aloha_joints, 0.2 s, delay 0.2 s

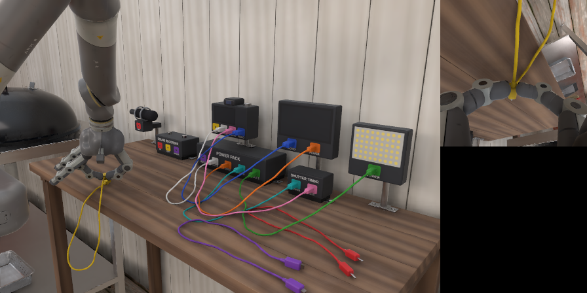R joints 62 42 79 141 -66 32 -91, 430 140 40, 15 34 -93, -82 57 8, 6, tips 0 -16 157, 30 126 155, 0 13 160, -30 126 155. Torso joints 722. Base. Camera -51 -783 392, 70 67 -25, 69 -72 0
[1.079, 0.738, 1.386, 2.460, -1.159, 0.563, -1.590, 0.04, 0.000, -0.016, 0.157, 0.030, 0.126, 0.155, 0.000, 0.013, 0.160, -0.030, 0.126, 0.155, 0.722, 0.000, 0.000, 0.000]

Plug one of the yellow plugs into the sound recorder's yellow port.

[1.061, 0.747, 1.385, 2.425, -1.147, 0.589, -1.605, 0.00, 0.000, -0.004, 0.150, 0.030, 0.127, 0.155, 0.000, -0.007, 0.148, -0.030, 0.127, 0.155, 0.722, 0.000, 0.000, 0.000]
